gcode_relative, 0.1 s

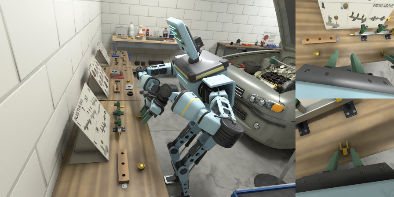R 412 -13 42, 45 -7 -89, -14 -99 0, 37. L 457 297 196, 48 -16 -86, -31 -95 0, 39. Base. Camera 631 1082 729, -20 -87 -45, -98 18 8

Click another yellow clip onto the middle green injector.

T1 G91 G1 X0.2 Y-0.8 Z-7.0
